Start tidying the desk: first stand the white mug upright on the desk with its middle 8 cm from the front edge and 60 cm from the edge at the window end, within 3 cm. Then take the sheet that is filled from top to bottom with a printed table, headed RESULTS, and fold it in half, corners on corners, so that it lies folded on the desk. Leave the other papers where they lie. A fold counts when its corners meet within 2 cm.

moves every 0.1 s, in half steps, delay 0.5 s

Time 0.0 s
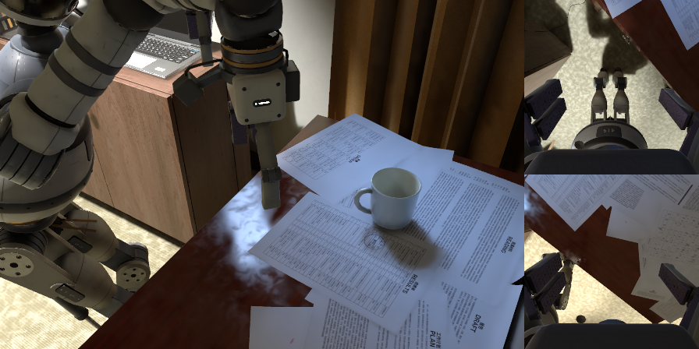C540 R496594361500600500521500402120e455556411 L468599461500600500521500402120e434557517

hold
R506504506
R514512514500500497500
R529524530501498493500
R545534546503498489500
R557542559503498486500
R564548566504498484500e507526538
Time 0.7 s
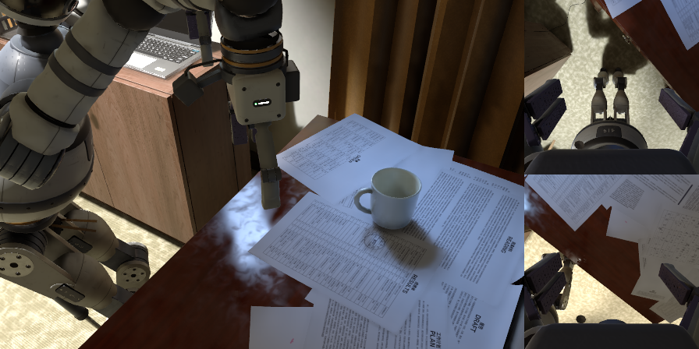C540 R496594361500600500521500402120e455556411 L468599461500600500521500402120e434557517

R567550569504498484500e510532538
R569552570504496484500e508534537
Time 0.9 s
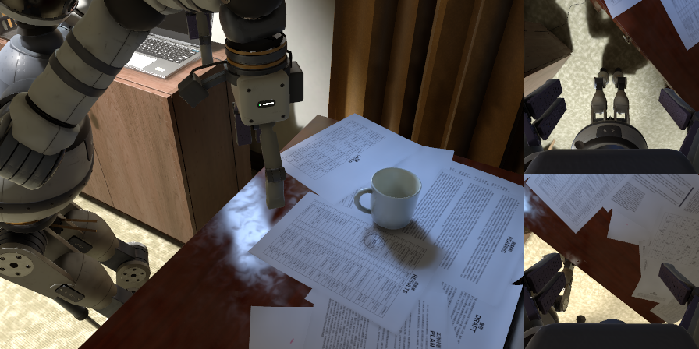C540 R499596364502600500521500402120e456557413 L468599461500600500521500402120e434556517

R569552570506496483500
R567550569504496482500
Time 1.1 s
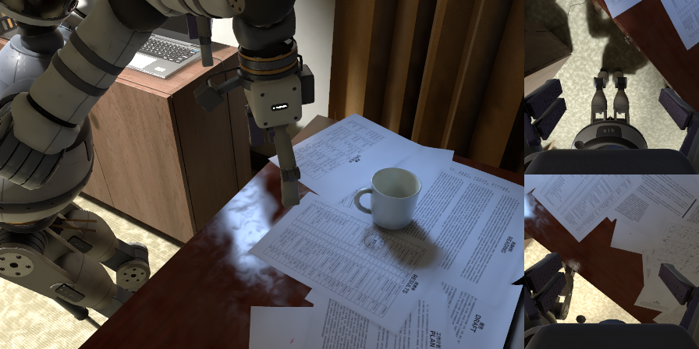C540 R504599369505600501522500402120e456558415 L468599461500600500521500402120e434556517

R569550567504498482500e498514521
R569552570504498482500e497500508
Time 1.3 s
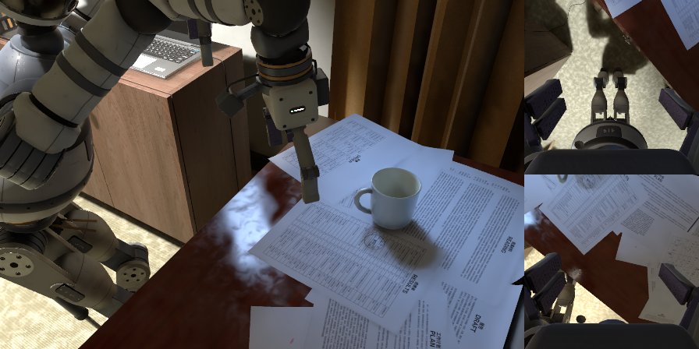C540 R512606377512599503523500403120e457562421 L468599461500600500521500402120e434556517

R569550570506498483500e497496500
R569550570504496482500e501498496
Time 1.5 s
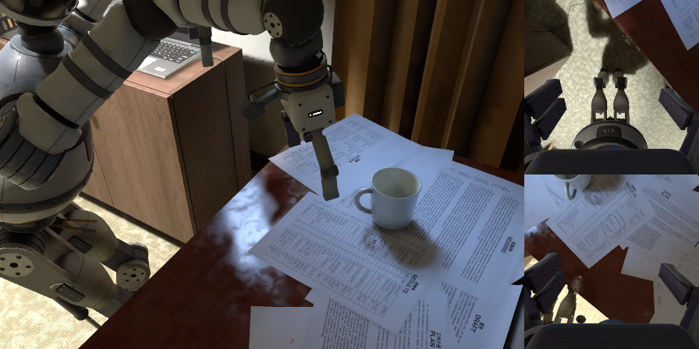C540 R517610382515599504524500403120e458564423 L468599461500600500521500402120e434557517

R564546566504496482500e504498490
R562544563504496482500e509500486
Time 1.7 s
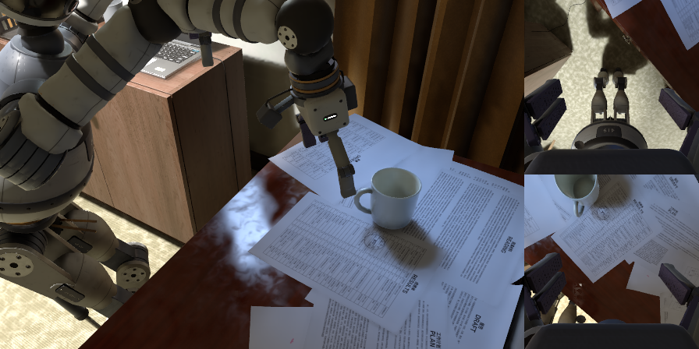C540 R526617391522597506525500403120e458568426 L468599461500600500521500402120e434557517

R550536551503498486500e510502485
R536524537503498489500e509500486
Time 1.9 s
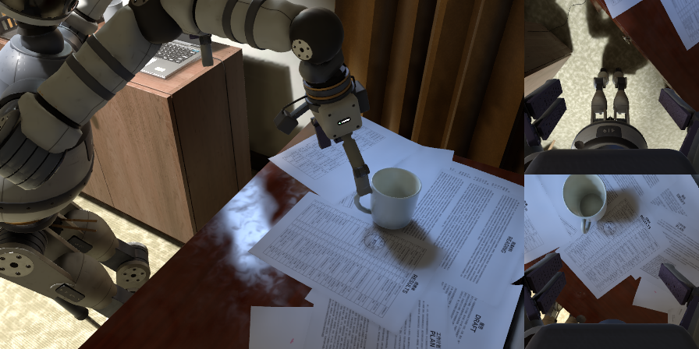C540 R531621396526596507525500403120e458567426 L468599461500600500521500402120e434556517

R521512521e506498489
hold
